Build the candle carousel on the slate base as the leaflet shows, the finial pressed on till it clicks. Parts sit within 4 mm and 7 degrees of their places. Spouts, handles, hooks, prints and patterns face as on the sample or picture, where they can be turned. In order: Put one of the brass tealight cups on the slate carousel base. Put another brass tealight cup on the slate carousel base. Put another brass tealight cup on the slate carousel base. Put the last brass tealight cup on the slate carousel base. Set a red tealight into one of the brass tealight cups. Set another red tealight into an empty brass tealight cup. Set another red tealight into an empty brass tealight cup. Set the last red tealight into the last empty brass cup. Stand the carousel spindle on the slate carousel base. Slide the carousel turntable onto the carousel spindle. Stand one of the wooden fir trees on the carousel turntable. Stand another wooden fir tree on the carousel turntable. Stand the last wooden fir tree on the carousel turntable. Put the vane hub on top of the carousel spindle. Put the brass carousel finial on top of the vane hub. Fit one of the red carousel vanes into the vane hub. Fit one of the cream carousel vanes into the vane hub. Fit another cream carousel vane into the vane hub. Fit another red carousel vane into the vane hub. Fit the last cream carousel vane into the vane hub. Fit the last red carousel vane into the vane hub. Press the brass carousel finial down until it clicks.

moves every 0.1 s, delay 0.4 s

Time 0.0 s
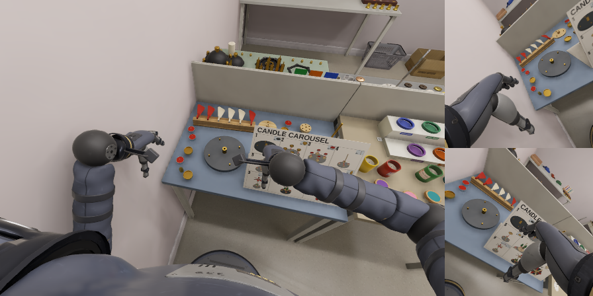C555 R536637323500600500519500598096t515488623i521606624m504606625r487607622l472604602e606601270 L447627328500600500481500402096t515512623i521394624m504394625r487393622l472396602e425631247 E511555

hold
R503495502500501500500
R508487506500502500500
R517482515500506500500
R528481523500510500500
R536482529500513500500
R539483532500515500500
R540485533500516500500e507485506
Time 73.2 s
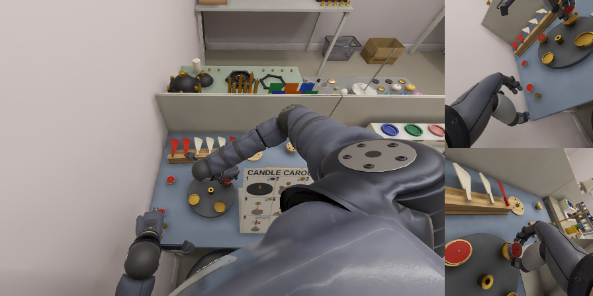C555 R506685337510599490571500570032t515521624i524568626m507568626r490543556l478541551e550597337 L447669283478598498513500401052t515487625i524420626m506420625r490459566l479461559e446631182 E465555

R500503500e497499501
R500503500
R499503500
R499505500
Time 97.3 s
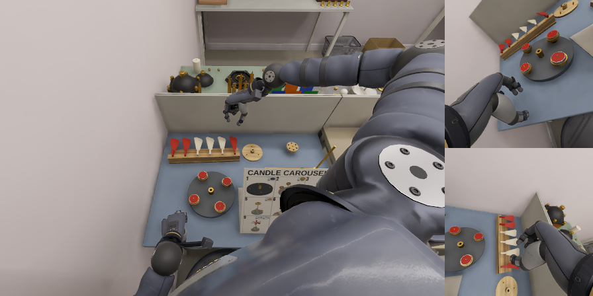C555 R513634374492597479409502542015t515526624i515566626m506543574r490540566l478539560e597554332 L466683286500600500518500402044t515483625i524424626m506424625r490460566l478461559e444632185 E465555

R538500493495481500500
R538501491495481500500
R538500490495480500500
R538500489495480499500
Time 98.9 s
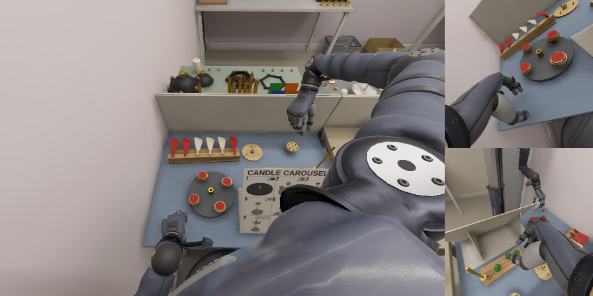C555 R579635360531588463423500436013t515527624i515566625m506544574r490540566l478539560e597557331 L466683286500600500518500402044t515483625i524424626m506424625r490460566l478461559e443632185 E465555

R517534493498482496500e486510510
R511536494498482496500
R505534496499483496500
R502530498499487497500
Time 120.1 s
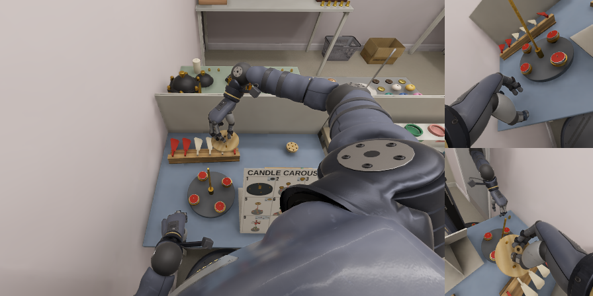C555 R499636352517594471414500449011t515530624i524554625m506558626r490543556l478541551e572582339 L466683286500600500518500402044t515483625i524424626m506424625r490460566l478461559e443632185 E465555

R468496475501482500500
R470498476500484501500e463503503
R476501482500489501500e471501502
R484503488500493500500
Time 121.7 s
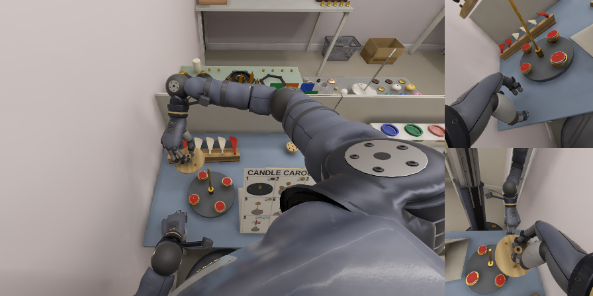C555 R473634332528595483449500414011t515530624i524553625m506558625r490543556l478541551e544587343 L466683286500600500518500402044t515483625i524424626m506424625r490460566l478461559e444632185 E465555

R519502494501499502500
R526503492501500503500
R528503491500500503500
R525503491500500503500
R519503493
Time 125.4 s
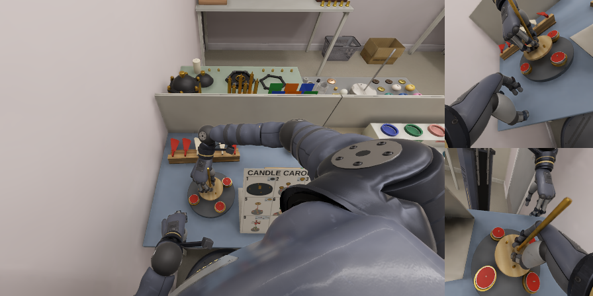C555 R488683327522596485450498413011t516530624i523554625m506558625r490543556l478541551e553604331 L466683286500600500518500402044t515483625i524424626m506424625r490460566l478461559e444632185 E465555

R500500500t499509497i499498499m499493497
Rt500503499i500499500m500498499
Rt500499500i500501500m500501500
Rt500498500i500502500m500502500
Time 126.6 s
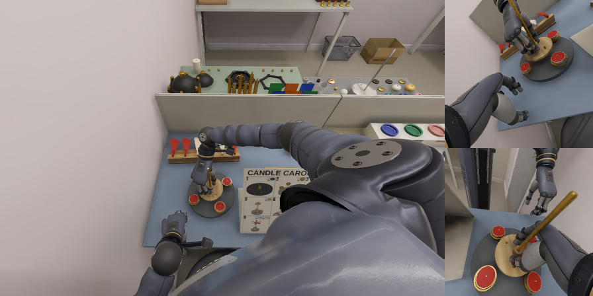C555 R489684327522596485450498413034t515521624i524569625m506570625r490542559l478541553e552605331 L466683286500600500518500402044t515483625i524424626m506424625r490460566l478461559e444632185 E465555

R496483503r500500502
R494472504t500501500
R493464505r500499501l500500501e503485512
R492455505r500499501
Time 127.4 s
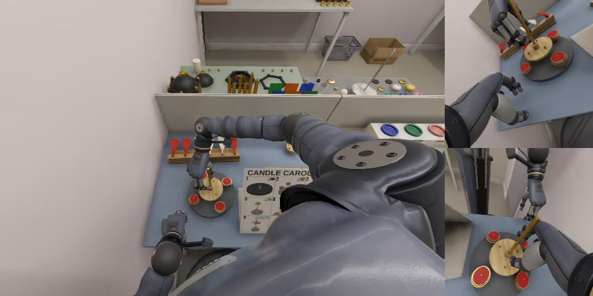C555 R486671329522596486450499413036t515521624i524572625m506572625r490541565l478539559e553601334 L466683286500600500518500402044t515483625i524424626m506424625r490460566l478461559e443632186 E465555

R501476520500500500500
R502483534500500501500
R504488545
R505493548
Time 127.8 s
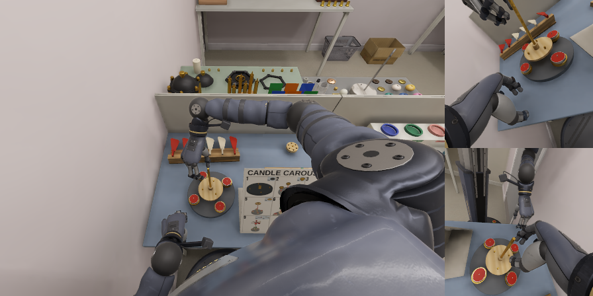C555 R484652331522597486450499413036t515522624i524572625m506572625r490540566l478539560e556594338 L466683286500600500518500402044t515483625i524424626m506424625r490460566l478461559e444632186 E465555

R507497545501500500500
R515500537e495490505
R524500528501499501500e506490504
R536500519
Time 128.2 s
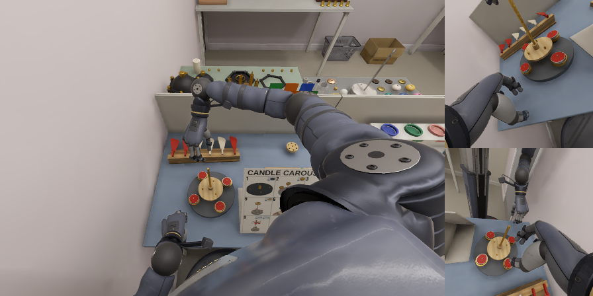C555 R485645349521597486450498413036t515522624i524572625m506572625r490540566l478539560e552588342 L466683286500600500518500402044t515483625i524424626m506424625r490460566l478461559e443632185 E465555

R546500512501500501500
R552500503
R555500496501500500500
R555500491
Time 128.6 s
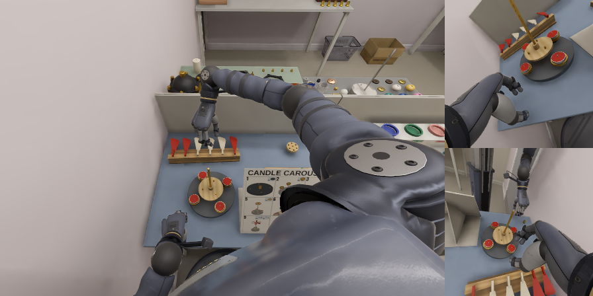C555 R493644361520597487451498413036t515522624i524572625m506572625r490540566l478539560e552585343 L466683286500600500518500402044t515483625i524424626m506424625r490460566l478461559e444632185 E465555

R554499488501500501500
R553500485
R554500484
R553500484500500500500
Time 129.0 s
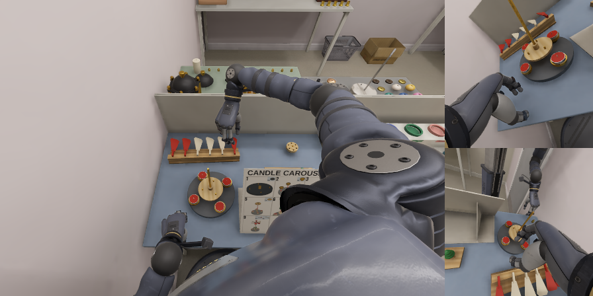C555 R518645361519598489451499413036t515522624i524572625m506572625r490540566l478539560e574582339 L466683286500600500518500402044t515483625i524424626m506424625r490460566l478461559e443632185 E465555

R553501484
R551505484500500501500
R548511484
R543521486
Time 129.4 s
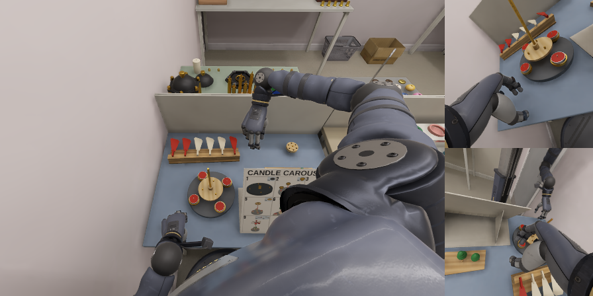C555 R541645355518598490451500413036t515522624i524572625m506572625r490540566l478539560e593573331 L466683286500600500518500402044t515483625i524424626m506424625r490460566l478461559e443632185 E465555

R537530489500500500500
R529540492501500501500
R522548493
R514551495e489524505
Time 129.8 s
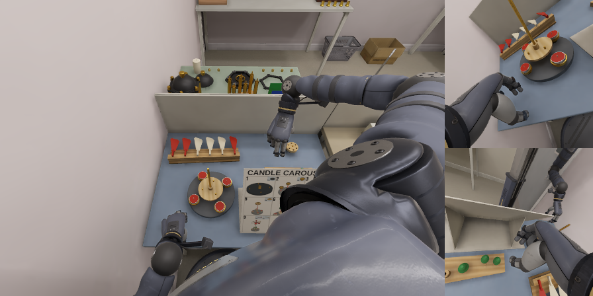C555 R562650348517598490451500413036t515522624i524572625m506572625r490540566l478539560e603564324 L466683286500600500518500402044t515483625i524424626m506424625r490460566l478461559e443632186 E465555

R509550497501499500500
R504540499
R502530498
R500516499
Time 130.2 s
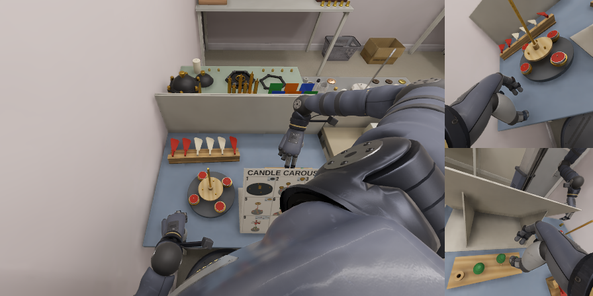C555 R571666345516598490450499413036t515522624i524572625m506572625r490540566l478539560e603567323 L466683286500600500518500402044t515483625i524424626m506424625r490460566l478461559e443632186 E465555

hold
hold
hold
hold
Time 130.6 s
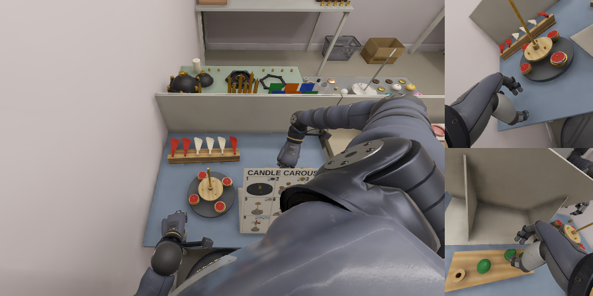C555 R573682344516598491451500413036t515522624i524572625m506572625r490540566l478539560e598578324 L466683286500600500518500402044t515483625i524424626m506424625r490460566l478461559e444632185 E465555

hold
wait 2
R499506501
R498513501
R498516500
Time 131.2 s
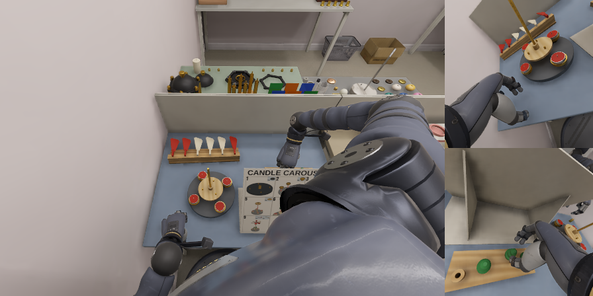C555 R573682344516598492451500413036t515522624i524572625m506572625r490540566l478539560e598579324 L466683286500600500518500402044t515483625i524424626m506424625r490460566l478461559e443632185 E465555

R499515500
R500514500
R500513500
R500508500
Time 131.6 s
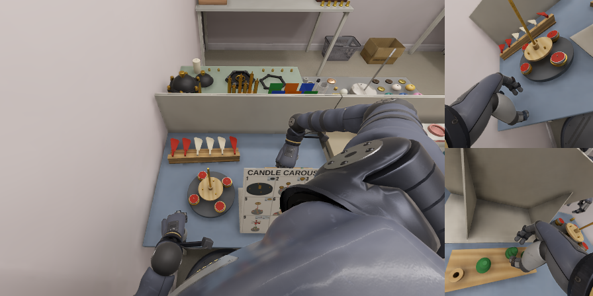C555 R573687345516598491451500413036t515522624i524572625m506572625r490540566l478539560e595583325 L466683286500600500518500402044t515483625i524424626m506424625r490460566l478461559e444632185 E465555

hold
hold
hold
Rt500505500i500496500m500495500
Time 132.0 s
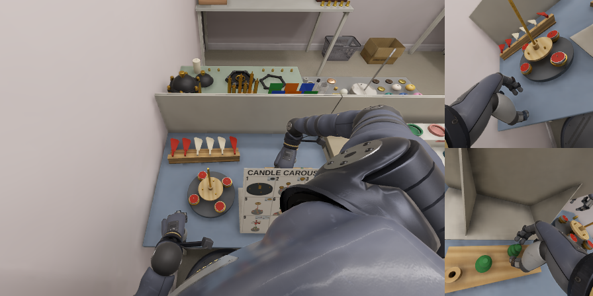C555 R572692345516598491451500413036t515522624i524572625m506572625r490540566l478539560e593586325 L466683286500600500518500402044t515483625i524424626m506424625r490460566l478461559e443632186 E465555

hold
Rt500505500i500496500m500495500
Rt499504500i500496500m500495500
Rt499504500i500496500m500495500
Rt500504500i500496500m500495500
Rt500499500i500496500m501500500
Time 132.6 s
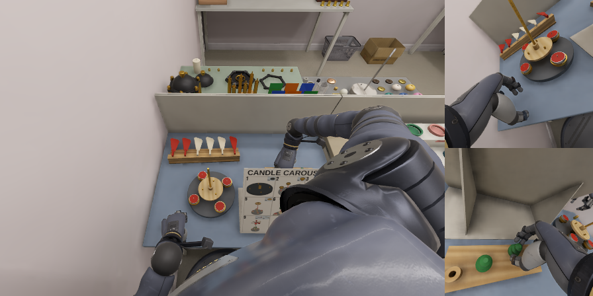C555 R573692345516598492451500413027t516526624i524568625m506568625r490540566l478539560e592587325 L466683286500600500518500402044t515483625i524424626m506424625r490460566l478461559e443632185 E465555

Ri500496500
Rt500505499i500499500m500497499
Rt501513497i499498499m499494498r500500498l501500498
Rt501513497r500500497
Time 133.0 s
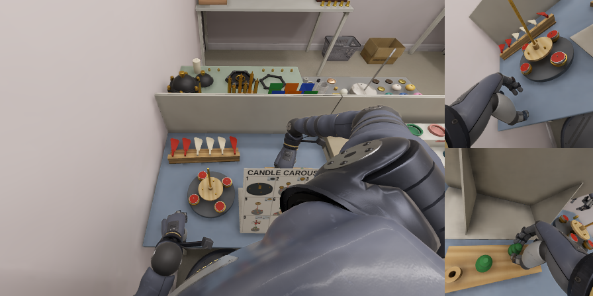C555 R573692345516598492451500413021t515528625i524564625m506564626r490540566l478539560e593587325 L466683286500600500518500402044t515483625i524424626m506424625r490460566l478461559e444632186 E465555

Ri499496499r500500497l501500497
R500496500m500494498r500500497
R500488500r500500497l501500498
R499478500500503501500i499495498r500500497l501500498
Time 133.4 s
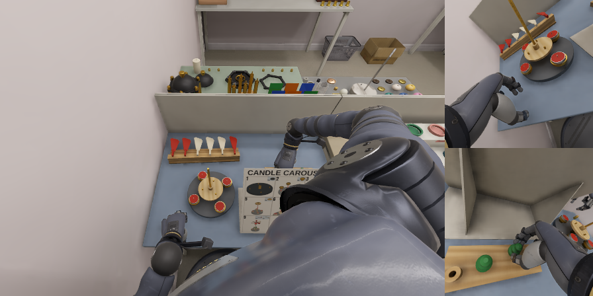C555 R573692345516598492451500413019t515529624i524563625m506563625r490540564l479539558e592587325 L466683286500600500518500402044t515483625i524424626m506424625r490460566l478461559e443632185 E465555

R497469499500507501500r500500497l500500498
R491464498500511500500t501511497l500500498
R483462498500515500500r500501498l500500498
R475464498500518500500t501512497m500493498r500501498l500501498
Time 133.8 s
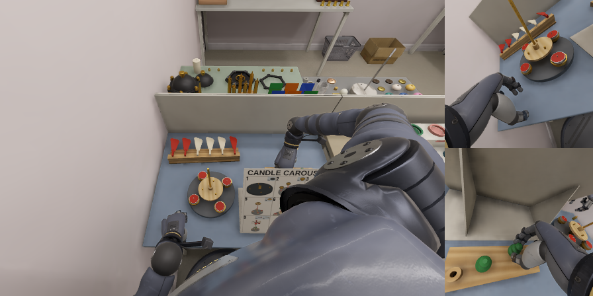C555 R572687345515598491450500413019t515530624i523563625m506563625r490540560l479539555e595583324 L466683286500600500518500402044t515483625i524424626m506424625r490460566l478461559e444632185 E465555

R468469497499518500500t501514496i499494498m500492497
R462476496499518500500r499501499l500501499
R458482495500518501500l500501499
R457486495500519501500r500501499
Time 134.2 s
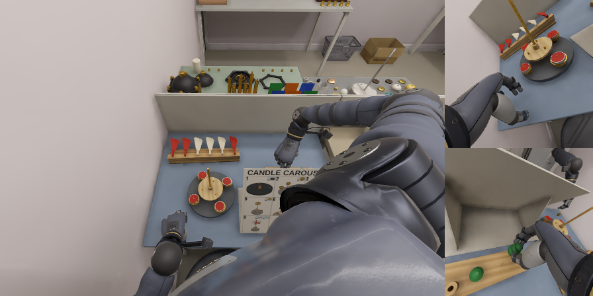C555 R566671344513599489433501426019t515530624i523564625m507563626r490541558l479540553e603570323 L466683286500600500518500402044t515483625i524424626m506424625r490460566l478461559e443632186 E465555

R456491495500519500500
R455495495500518500500
R454497495500518501500r499501499e494505505
R454499495500518501500
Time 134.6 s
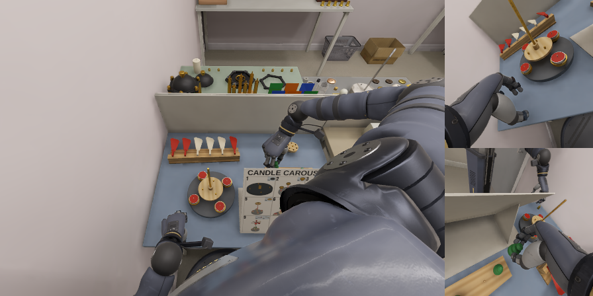C555 R548663342510598486416500446018t515530624i523563625m507563626r490542556l478541551e604566322 L466683286500600500518500402044t515483625i524424626m506424625r490460566l478461559e444632185 E465555

R454500495500518500500
R455502493500519500500
R455503494500519500500
R455505495500518500500
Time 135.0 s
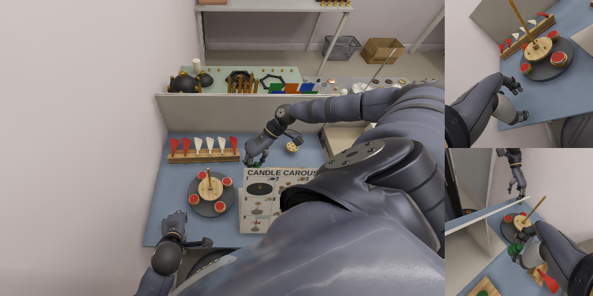C555 R529661340505598484404500471018t515530624i523563625m507563626r490542556l478541551e602569324 L466683286500600500518500402044t515483625i524424626m506424625r490460566l478461559e443632185 E465555

R455507495500518500500
R458510495500518500500
R462514495500518500500
R470517496501515501500
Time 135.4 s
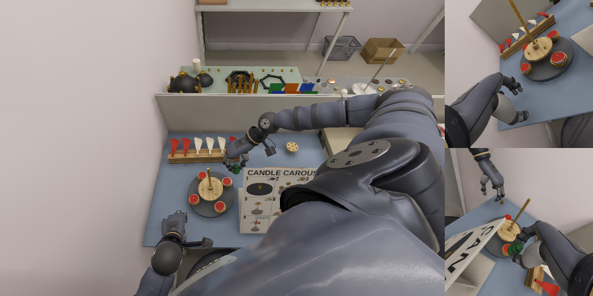C555 R509663338501598482400501497018t515530624i523563625m507563626r489543556l478541551e596576327 L466683286500600500518500402044t515483625i524424626m506424625r490460566l478461559e443632186 E465555

R483519497501510501500
R493515499500505500500
R498507501
R500502500500501500500
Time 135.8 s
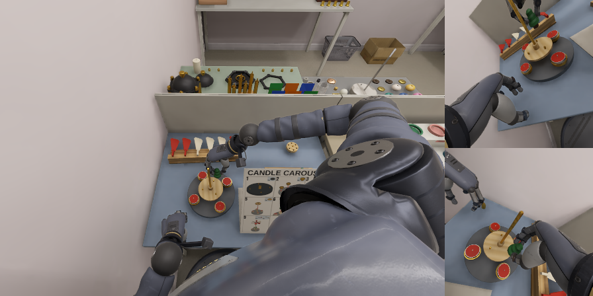C555 R494668336497598482402500519018t515530624i523563625m507563626r489543556l478541551e590583329 L466683286500600500518500402044t515483625i524424626m506424625r490460566l478461559e444632185 E465555

hold
R500500500501500500500t500513496i500494499m499492496r500501500
hold
hold
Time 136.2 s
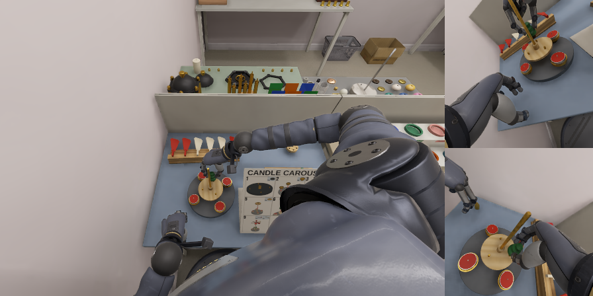C555 R490673335496598483403500526018t515530624i523563625m507563626r489543556l478541551e586589328 L466683286500600500518500402044t515483625i524424626m506424625r490460566l478461559e443632185 E465555

hold
hold
hold
hold
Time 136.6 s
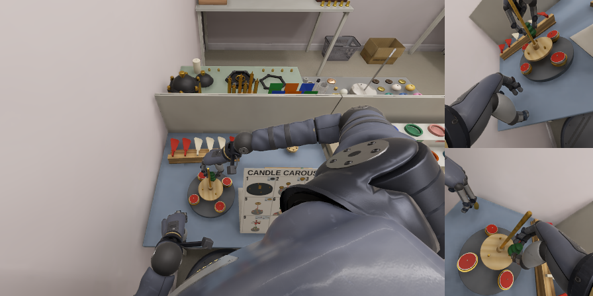C555 R491673336495599484403500526018t515530624i524563625m506562625r490543556l478541551e587589328 L466683286500600500518500402044t515483625i524424626m506424625r490460566l478461559e444632186 E465555

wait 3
R501503500501500502500
R503505500503500503500
R503507500503500503500
R502506500502500503500
R501505500501500502500
R500504500
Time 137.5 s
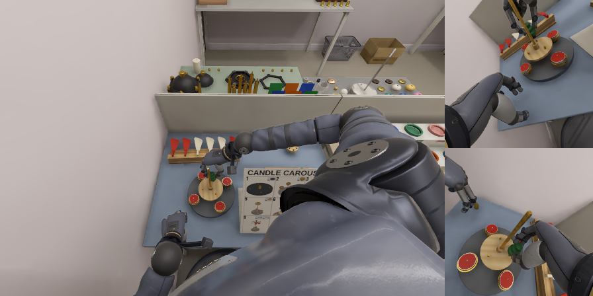C555 R491673336494599484403499526018t515530624i524563625m506562625r490543556l478541551e587590327 L466683286500600500518500402044t515483625i524424626m506424625r490460566l478461559e444632185 E465555

R499503500
R500503500
R500504500
R500506500
